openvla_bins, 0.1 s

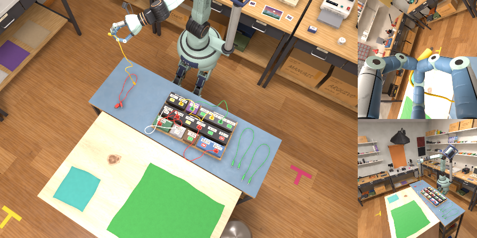R -315 -401 1302, -91 39 17, 24 16 96, 0, tips 0 -7 133, 5 4 130, -7 8 134. Base. Camera 1626, 2 -38 -92

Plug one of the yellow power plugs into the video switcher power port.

128 128 128 128 128 128 19 128 128 128 128 128 128 128 128 128 128 128 128
